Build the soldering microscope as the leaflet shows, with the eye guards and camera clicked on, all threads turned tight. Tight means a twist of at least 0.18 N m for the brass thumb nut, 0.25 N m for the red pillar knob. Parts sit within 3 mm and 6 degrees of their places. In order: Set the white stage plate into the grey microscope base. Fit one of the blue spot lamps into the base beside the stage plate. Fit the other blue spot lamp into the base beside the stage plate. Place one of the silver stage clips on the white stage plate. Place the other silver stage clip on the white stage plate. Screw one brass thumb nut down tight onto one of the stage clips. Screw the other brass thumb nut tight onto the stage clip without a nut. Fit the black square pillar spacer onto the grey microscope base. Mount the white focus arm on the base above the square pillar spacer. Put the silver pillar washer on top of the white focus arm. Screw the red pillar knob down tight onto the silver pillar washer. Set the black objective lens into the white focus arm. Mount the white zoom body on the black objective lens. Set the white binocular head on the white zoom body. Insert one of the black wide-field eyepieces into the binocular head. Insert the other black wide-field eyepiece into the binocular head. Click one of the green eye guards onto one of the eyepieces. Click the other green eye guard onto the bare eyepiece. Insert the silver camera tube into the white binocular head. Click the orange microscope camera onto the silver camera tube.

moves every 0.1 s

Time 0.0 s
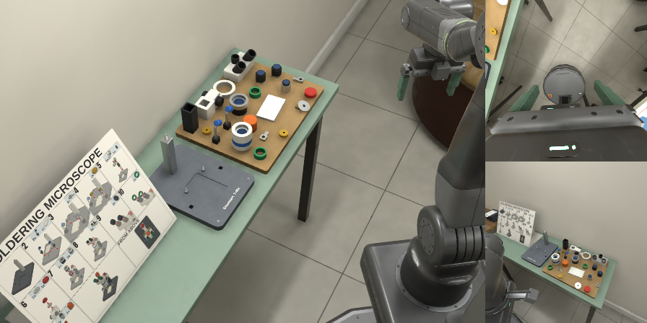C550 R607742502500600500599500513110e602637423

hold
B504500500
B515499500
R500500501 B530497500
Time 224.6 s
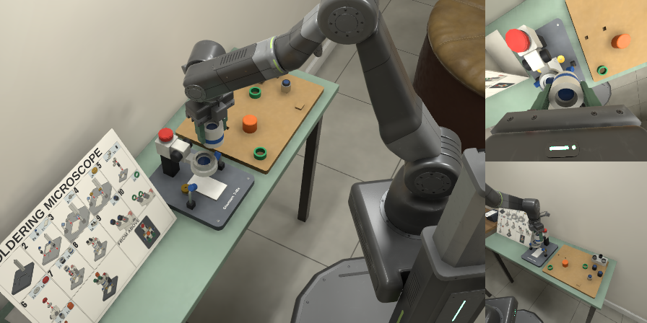C550 R480767493501600501576499566055e547652463

R484503474
R491510485
R498510495
R501505500
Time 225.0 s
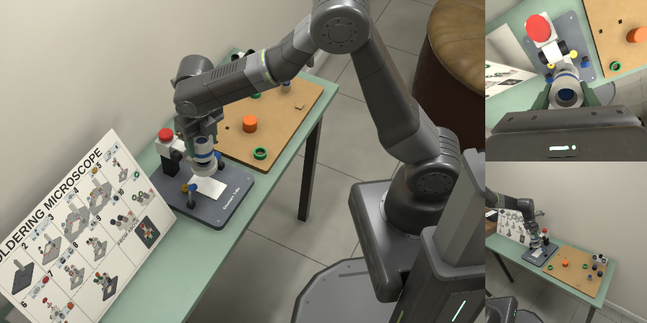C550 R475771485501600501576499566055e543654460

hold
R501499500
R501499500
hold
R501501501500501501500
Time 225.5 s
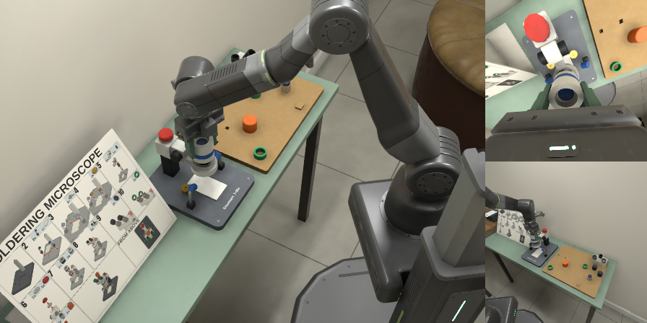C550 R475771486501600500576499566055e543654460

R502503501
R502503500
R501503500
R501503500
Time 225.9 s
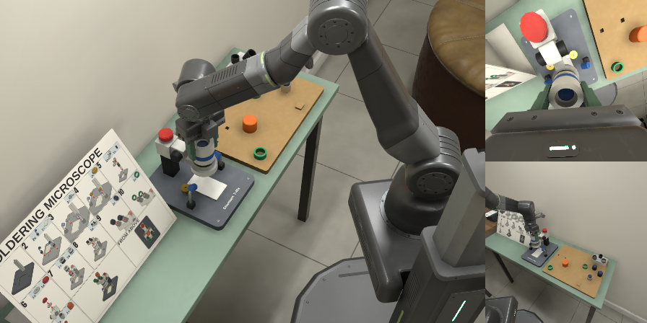C550 R476774486500600500576500565055e542655461

R501502500
R501500500
hold
hold
R501501500
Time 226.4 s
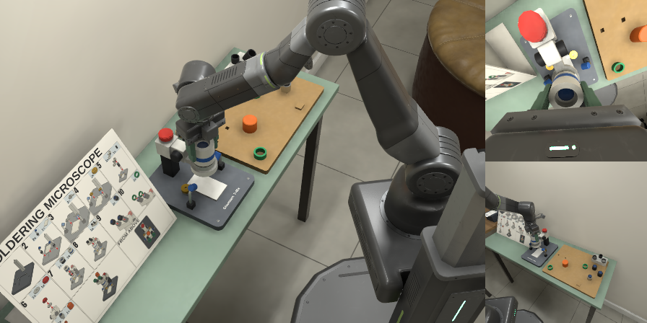C550 R476774486500600500576500565055e542655461

R501504500499500500510
R501503500499500500506
hold
hold
hold
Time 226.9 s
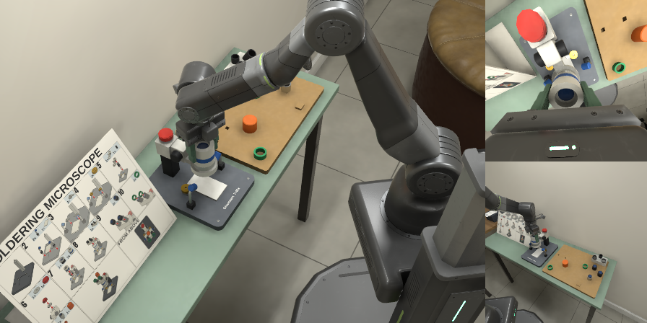C550 R476775486500600500576500565055e541655461

hold
hold
hold
hold
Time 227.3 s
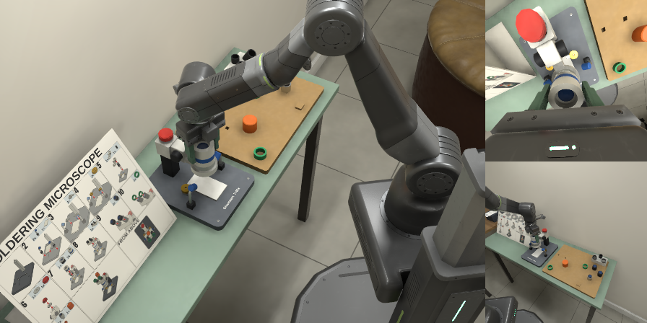C550 R476776486500600500576500565061e541656461

hold
R501493500
R501485500
R500473500
R501465503500501500508
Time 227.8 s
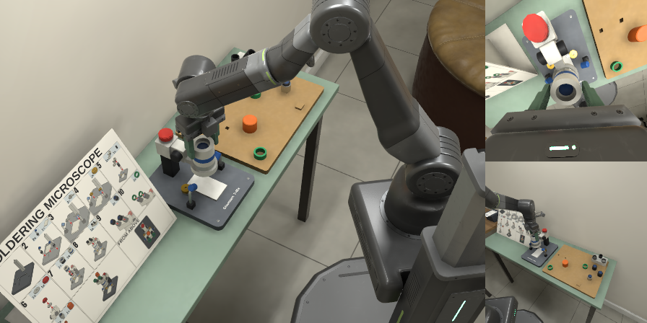C550 R476769486500600500576500565061e544653460

R504469517500506500500
R507480533500510500500
R509495543500513500500
R510506547500515500500
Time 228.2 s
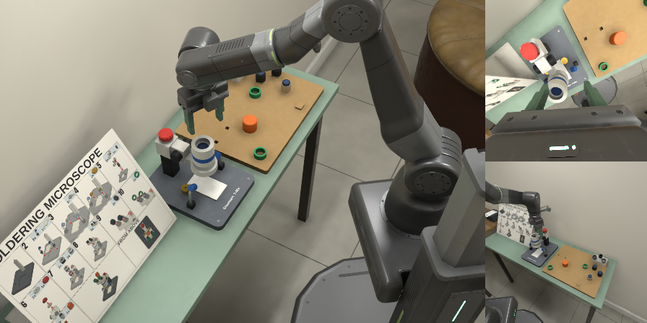C550 R478760498500600500584501554069e549651465

R510511549500515500500
R510512549501515500500
R510511549501515500500
R511511549500515500500
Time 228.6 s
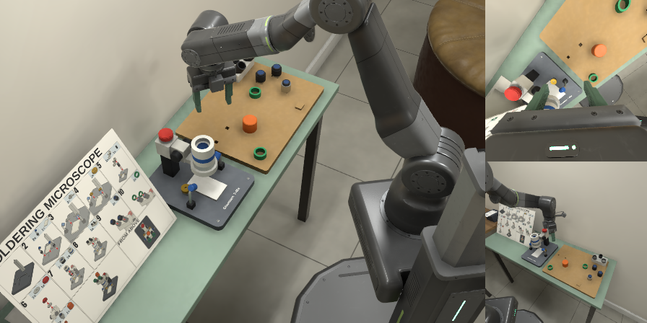C550 R482766520500600500594500533069e545655476

R511511549500515500500
R510511548501515500500
R510511548501515500500
R510511548500515500500
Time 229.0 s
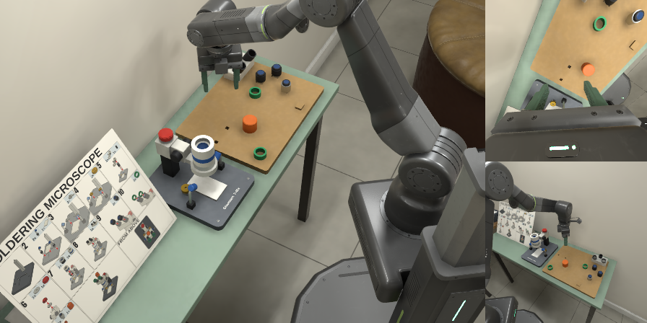C550 R486771541500600500599500510069e543661489

R510511548500515500500
R510511548501515500500
R511510548501515500500
R511510548501515500500
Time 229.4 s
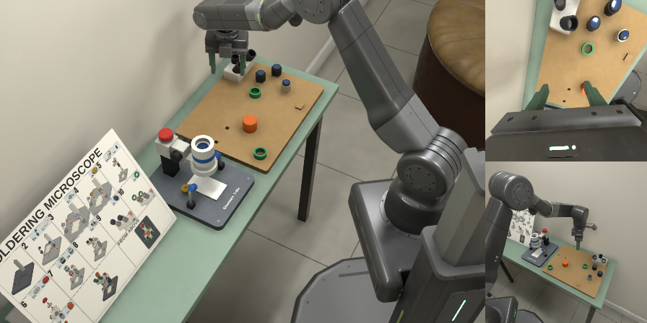C550 R490776563500600499599500487069e541670502

R510511548501515501500
R510511548500515501500
R510511548500515500500
R510511547501514500500
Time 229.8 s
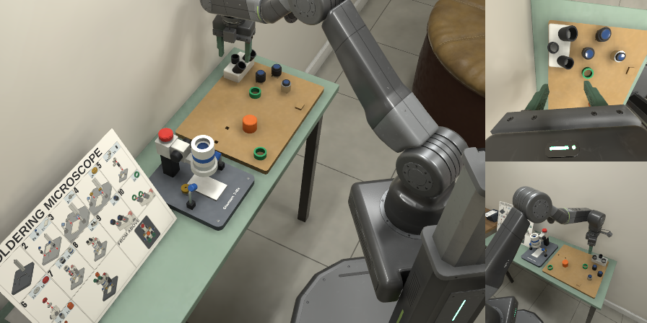C550 R494781585500600499594500465069e540682516

R509513541501513500500
R508514534501511500500
R505515520500506500500
R502513506
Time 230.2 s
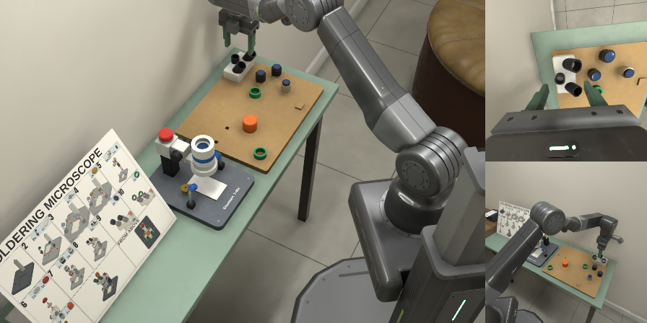C550 R497787599500600500587500451069e540694525

R501506500
R501501499501500500500
hold
hold
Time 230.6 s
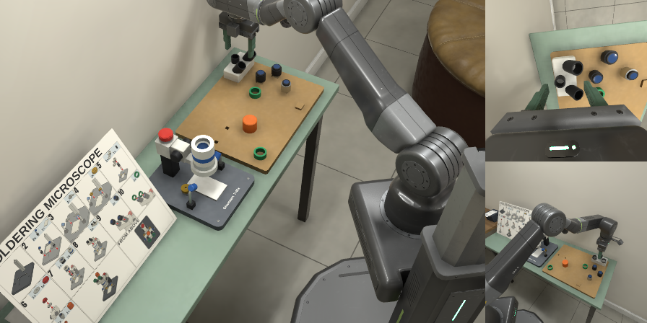C550 R497790600500600500587500450069e540695526

hold
hold
R501498499
R501498498
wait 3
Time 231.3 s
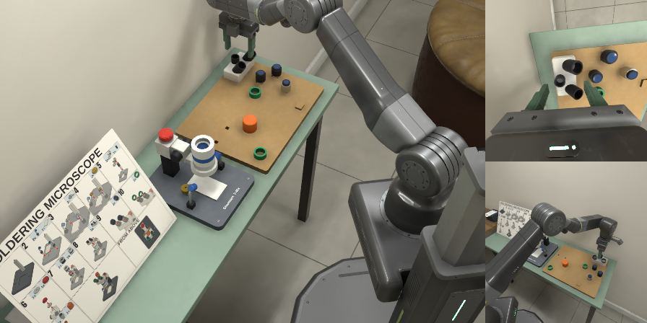C550 R497790600500600500587500450069e540695525

R500503500
R500509500
R500518500
R500524500
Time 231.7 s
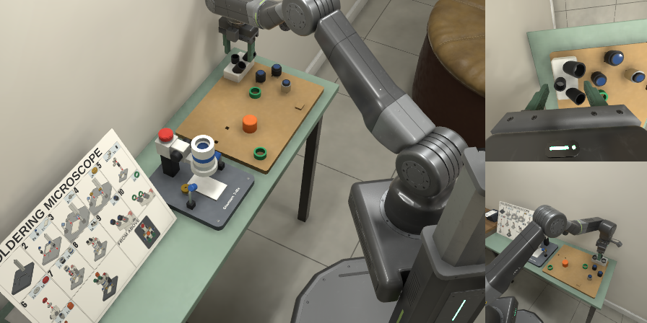C550 R497794600500600500587500450069e539697526

R501528499
R501526499
R501520499
R501512499
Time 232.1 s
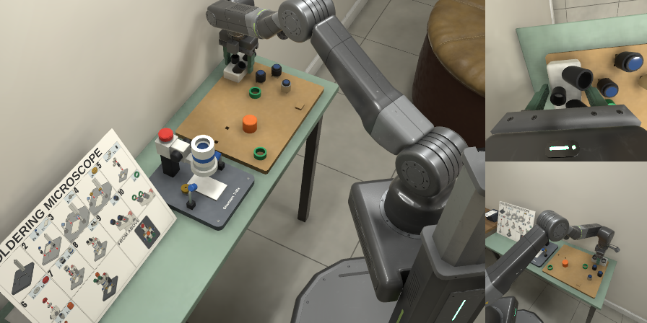C550 R497806600500600500587500450069e537703528

R501505499
hold
hold
R501498500500500501479
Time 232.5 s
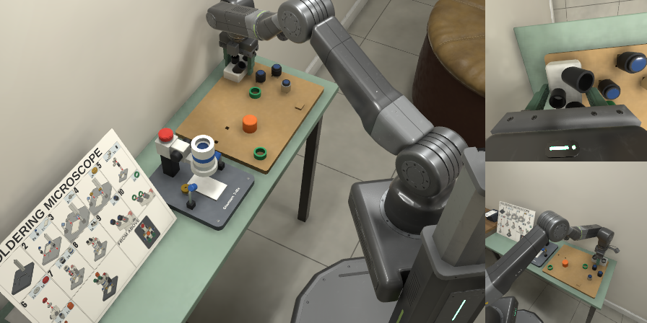C550 R497807600500600500587500450069e537704529

hold
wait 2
R501499499
hold
hold
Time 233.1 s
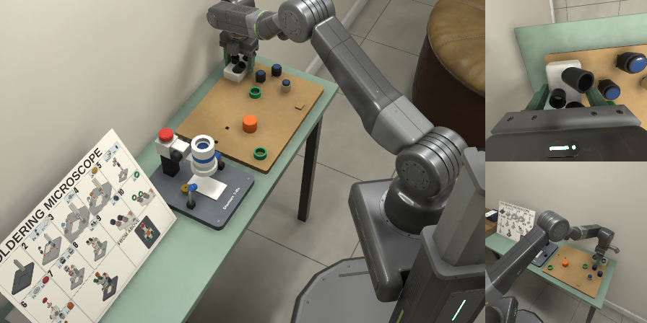C550 R497807600500600500587500450069e537704529

hold
hold
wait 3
R501493499500500500490
R501484499
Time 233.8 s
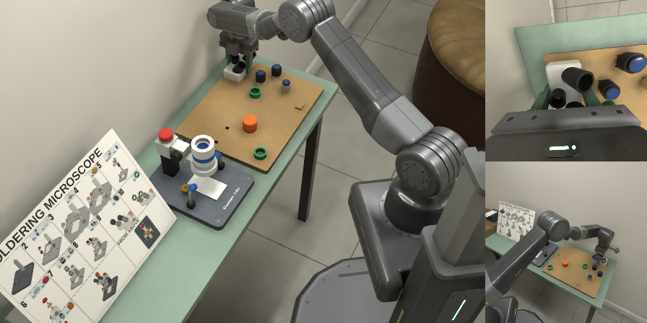C550 R497807600500600500587500450056e537704529

R500469496
R499458492
R497454482
R496457472
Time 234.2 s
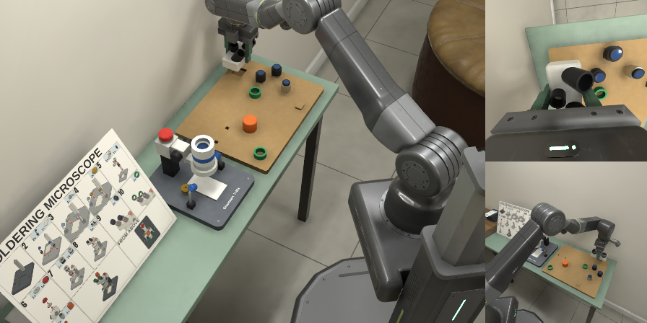C550 R496791596499600500587500450056e539693524

R494465461
R492473455
R491479451
R492482451
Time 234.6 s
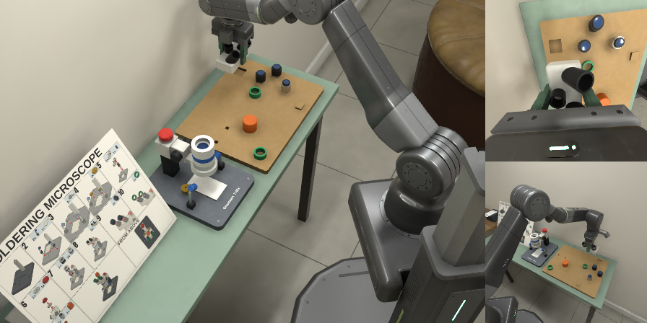C550 R492779578500600500587500450056e540677511

R492483450
R492483450
R491482450
R491482450
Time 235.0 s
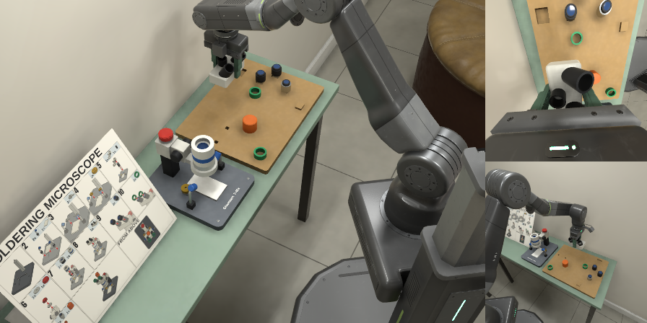C550 R488773556500600500587500450056e542666497

R492483450
R492483450
R492483450
R492483450
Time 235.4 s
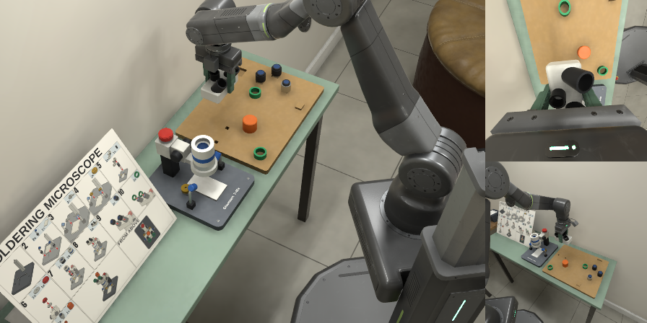C550 R485767536500600500587500450056e545658483

R491483450
R491482451
R492482451
R492483450
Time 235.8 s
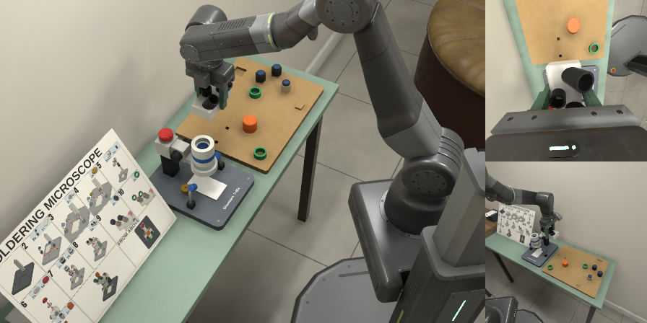C550 R480759512500600500587500450056e549652471

R491483450
R492485451
R493495457
R494505465
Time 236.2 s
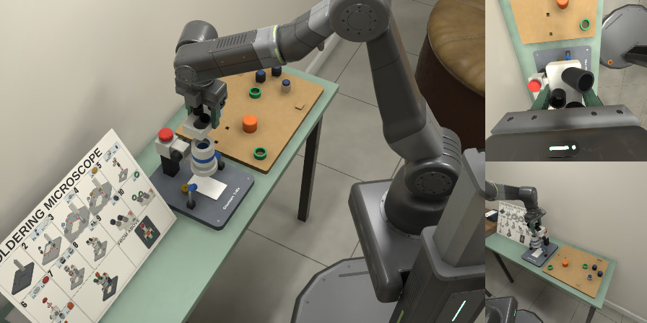C550 R476754491500600500587500450056e551649462

R496511480
R500511493
R501507500
hold
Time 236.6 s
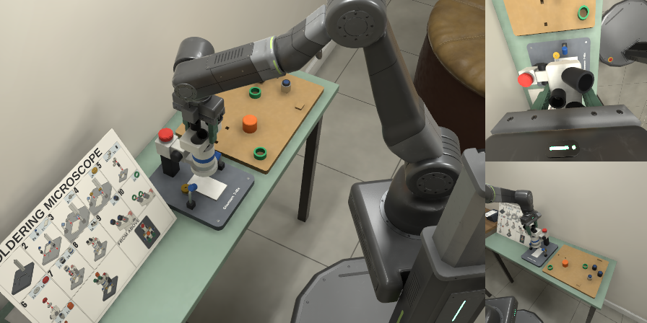C550 R475759486500600500587500450056e549650460

R501498500500499500500
hold
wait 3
R501499501
hold
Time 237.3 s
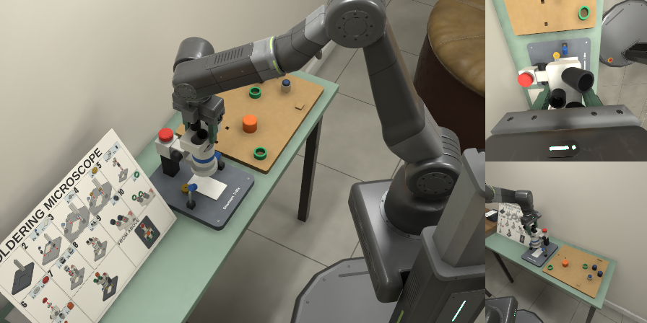C550 R475759486500600500587500451056e549650460

hold
hold
R502501500
R503503500
R502503500
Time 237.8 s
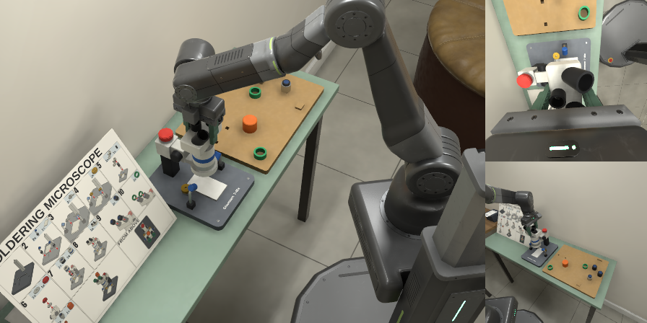C550 R476760486500600500587500451056e549650460

R501503500500501500500
R501503500
R501502500
R501501500
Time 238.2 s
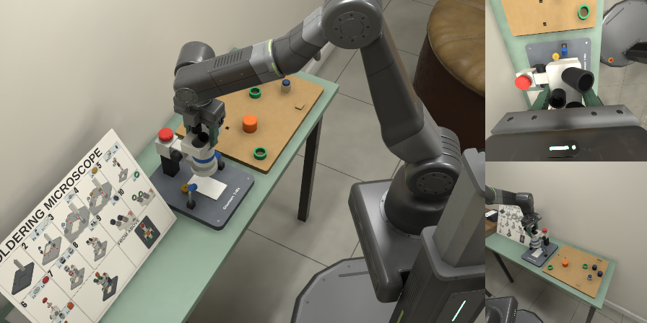C550 R476762486500600500587500450056e548651460

hold
hold
hold
R501499500
R501501500
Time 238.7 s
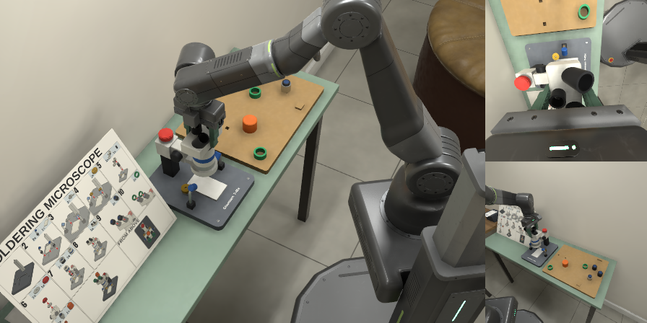C550 R476763486500600500587500450056e548651460

R501502500
R501502500500500500510
R501501500500500500506
hold
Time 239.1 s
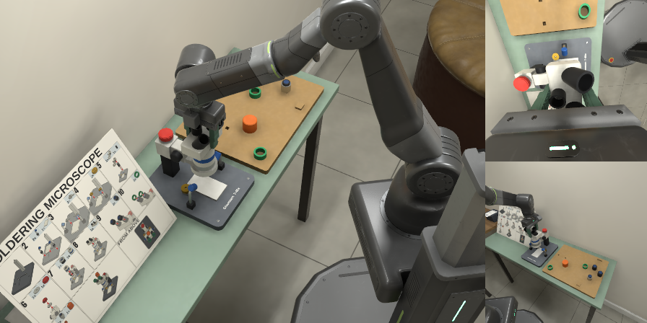C550 R476764486500600500587500450056e547651460

hold
hold
hold
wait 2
R501492500
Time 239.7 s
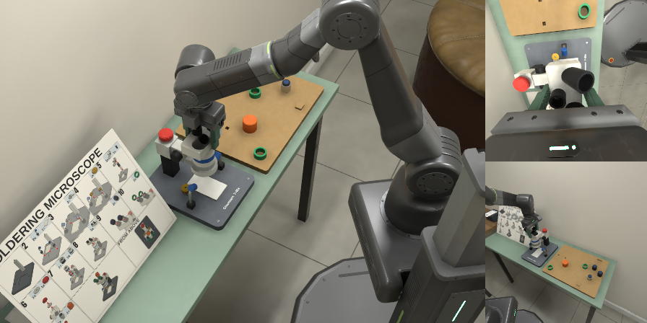C550 R476764486500600500587500450062e547652460

R501483500
R501470500
R502460501500499500484
R506458510500497500500
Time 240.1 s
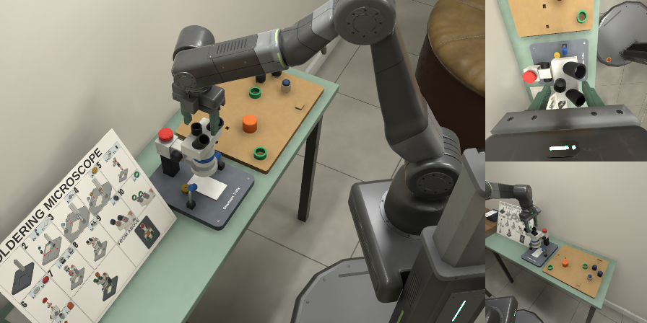C550 R476749486500600500587500452062e553648459

R511466522500494500500
R516487535500491500500
R521507544500488500500
R523516548500487500500
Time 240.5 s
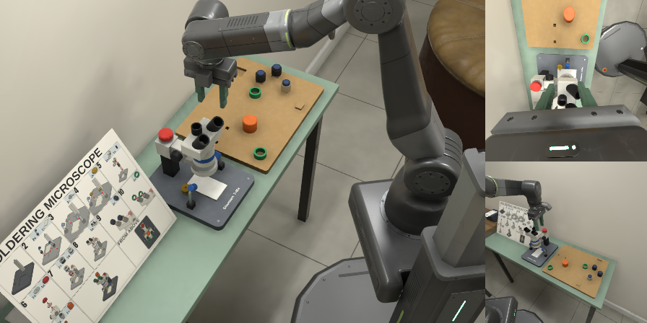C550 R484746503500600500594500465046e558646464

R523517548500487500500
R522516547500487500500
R523516547501487500500
R523517547501487500500
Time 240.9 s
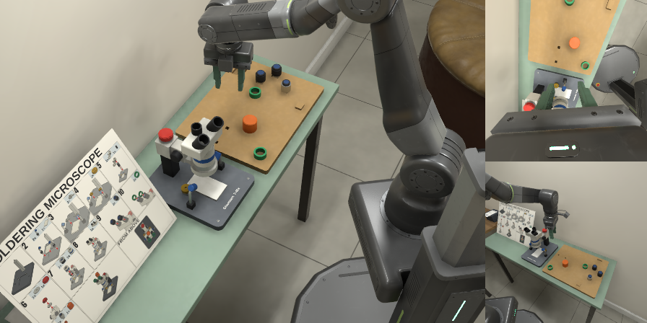C550 R493754524500600500599500485046e557648474

R523516546501487499500
R523516546501487499500
R523516547500487500500
R523516547500487500500
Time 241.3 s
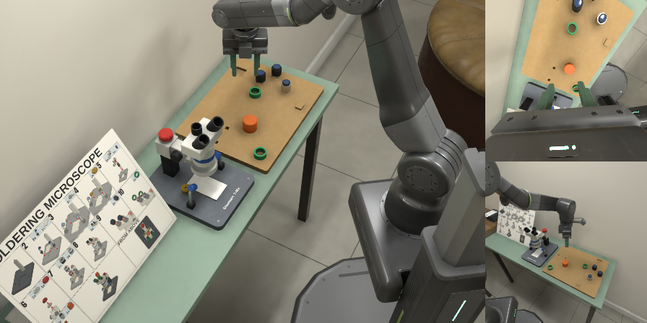C550 R503761545500600499600500505046e555652485

R522516547501487500500
R522515546501487500500
R523515546500487500500
R523515546500487500500
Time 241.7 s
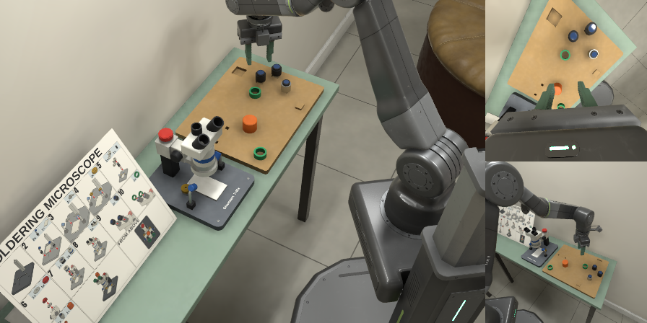C550 R512769566500600499597500524046e555659499

R523516546501487500500
R522517546501487500500
R522519545501488500500
R520526540501489500500
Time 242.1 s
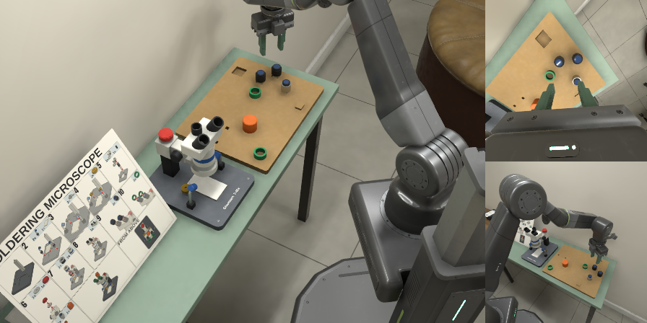C550 R522777586500600500591500542046e555668513

R517533534501490500500
R512539524500493500500
R508541513500496500500
R504531505
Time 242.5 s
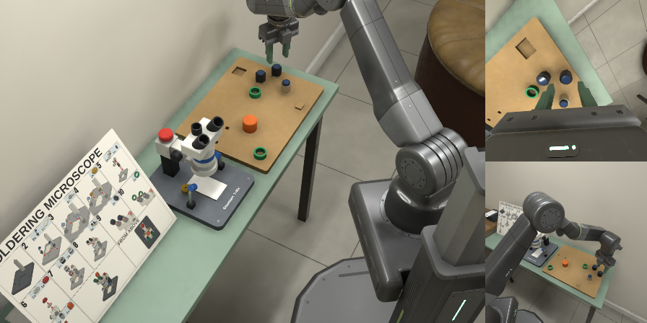C550 R526795595501600499586500551046e554680525

R502518501
R501508499
hold
hold
hold
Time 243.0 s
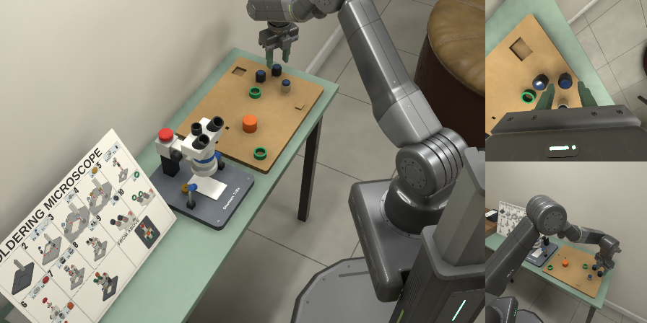C550 R526798595500600500586500551046e553683527

hold
hold
R500498499
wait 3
R501503499
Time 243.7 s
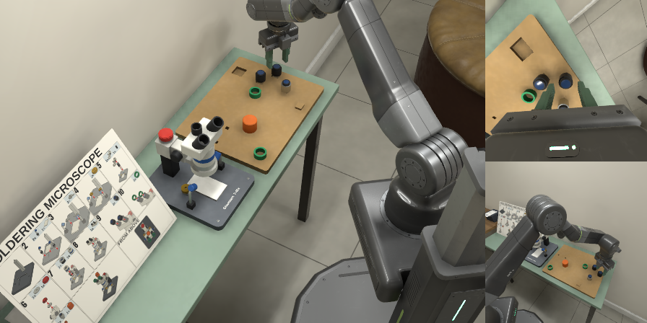C550 R526798595500600500586500551046e553683527

R500508499
R500515500
R501518500501499501500
R501515499
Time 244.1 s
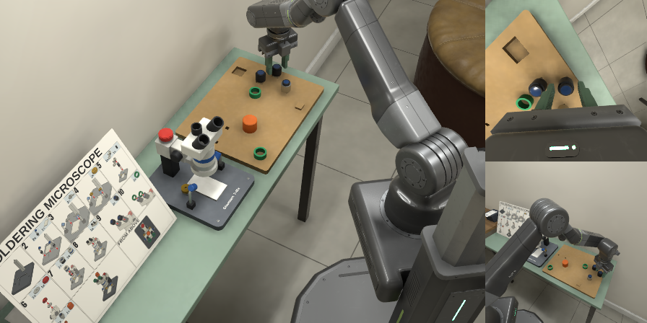C550 R526805595500600500586500551046e551686528

R501510499500500500500
hold
hold
R501499499500500500479
hold
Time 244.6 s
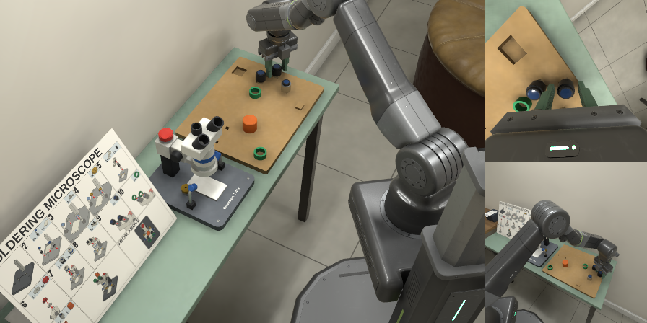C550 R526807595500600500586500551046e551688529

hold
hold
hold
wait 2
R501499499500500501491
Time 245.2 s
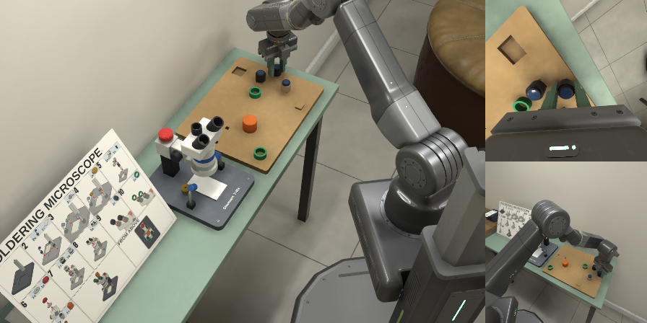C550 R526807595500600500586500551030e551688529

hold
hold
hold
R501493500
R501484499
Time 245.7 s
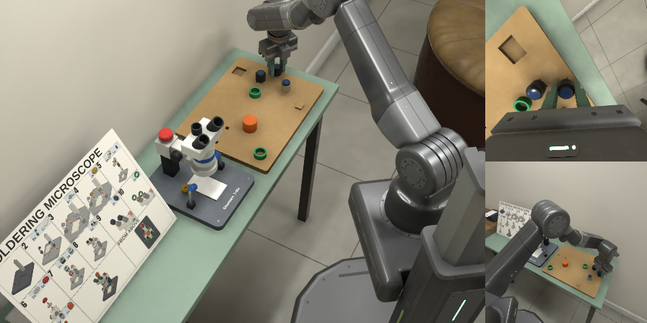C550 R526806595499600500586501551030e551687529

R500471497
R498460493501500500500
R496455485501500501500
R493456475501500503500
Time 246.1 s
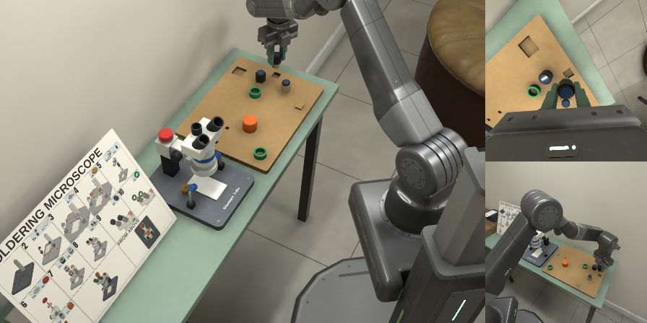C550 R525791592499600501586501551030e554677522

R490463466502500504500
R488470460502500504500
R487476456502500504500
R487479454502500505500
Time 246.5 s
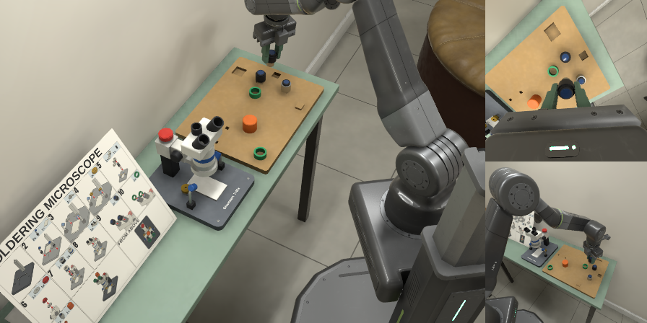C550 R520778578494600504586504551030e557662507

R486480453503500505500
R486480453503500505500
R486480453502500505500
R487480453502500505500
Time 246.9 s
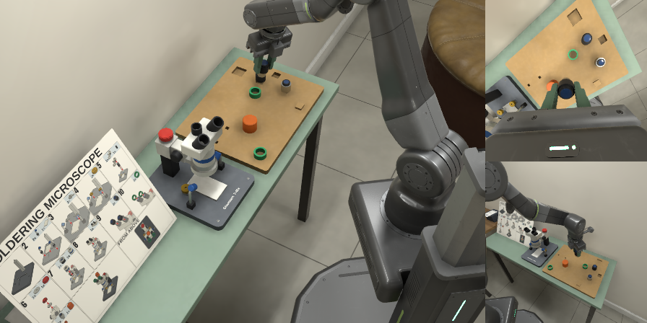C550 R514770557486599508585508551030e561651491

R487479453502500505500
R486479453502500505500
R486480453502500505500
R487480453503500505500
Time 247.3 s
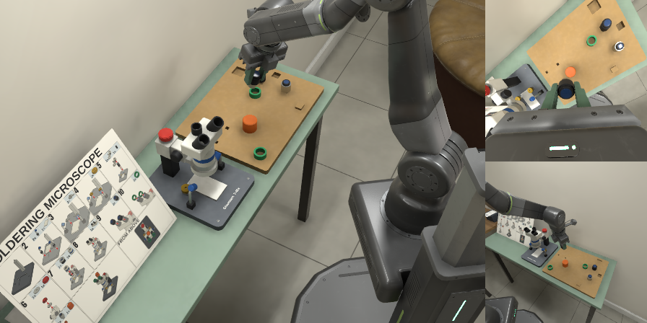C550 R506760534478597513585512551030e568644475

R487479454503499505500
R486479454502499505500
R486480454502500505500
R486480454502500506500
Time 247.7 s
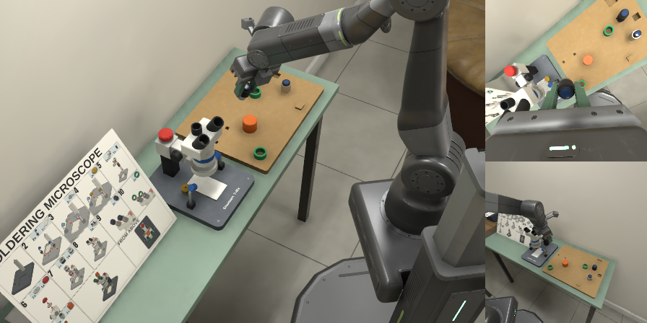C550 R501752516472595516584516553030e577639463

R487480453502500506500
R487480454502500505500
R486480454502500505500
R486480454502500505500
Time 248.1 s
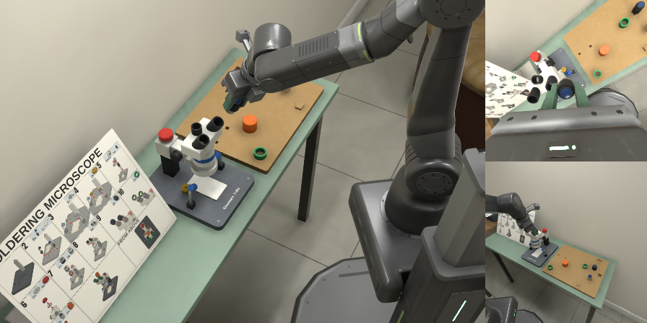C550 R494743493464591521582520553030e586637455

R485481454503499505500
R484485456503499505500
R480500467502500504500
R478516480501500503500
